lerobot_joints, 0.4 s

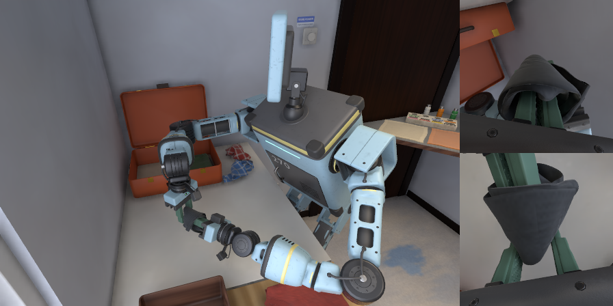R joints 117 21 -81 88 87 -98 135, 542 -80 147, 0 0 -100, 93 36 0, 32. L joints 85 35 -77 106 -155 0 -173, 531 -52 150, 37 -93 1, 81 33 49, 5. Torso joints 369. Base. Camera 792 557 773, -50 -71 -50, -81 59 -3
{"right_j1.pos": 117.2, "right_j2.pos": 21.4, "right_j3.pos": -80.5, "right_j4.pos": 88.0, "right_j5.pos": 87.3, "right_j6.pos": -98.3, "right_j7.pos": 135.3, "right_grip.pos": 29, "left_j1.pos": 85.5, "left_j2.pos": 34.6, "left_j3.pos": -77.2, "left_j4.pos": 105.9, "left_j5.pos": -154.8, "left_j6.pos": -0.4, "left_j7.pos": -173.4, "left_grip.pos": 4, "t1.pos": 369.3, "forward.pos": 0.0, "left.pos": 0.0, "turn_left.pos": 0.0}

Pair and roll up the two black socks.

{"right_j1.pos": 117.2, "right_j2.pos": 21.4, "right_j3.pos": -80.5, "right_j4.pos": 88.0, "right_j5.pos": 87.3, "right_j6.pos": -98.3, "right_j7.pos": 135.4, "right_grip.pos": 24, "left_j1.pos": 85.5, "left_j2.pos": 34.6, "left_j3.pos": -77.2, "left_j4.pos": 105.9, "left_j5.pos": -154.9, "left_j6.pos": -0.4, "left_j7.pos": -173.5, "left_grip.pos": 0, "t1.pos": 369.3, "forward.pos": 0.1, "left.pos": 0.0, "turn_left.pos": 0.0}
